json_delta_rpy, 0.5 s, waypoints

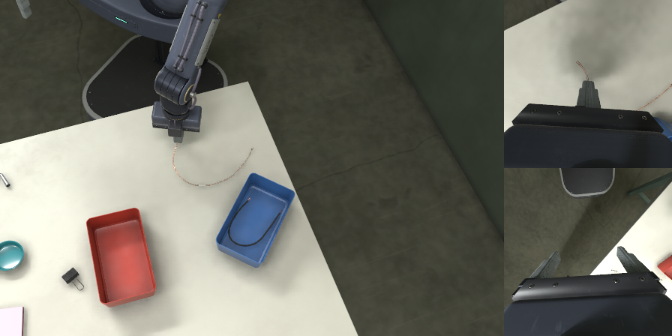R 431 -24 283, 0 0 -100, 0 100 0, 110. L 396 402 37, 1 0 -100, -46 89 -1, 0. Camera 924 818 1221, -42 -16 -89, -52 85 9

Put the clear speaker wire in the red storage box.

{"right": {"position": {"x": -0.3, "y": -0.3, "z": 0.1}, "rotation": {"roll": 0.1, "pitch": -0.1, "yaw": 0.0}}, "left": {"position": {"x": 18.8, "y": 1.6, "z": 192.1}, "rotation": {"roll": 0.7, "pitch": -6.1, "yaw": 5.4}}}
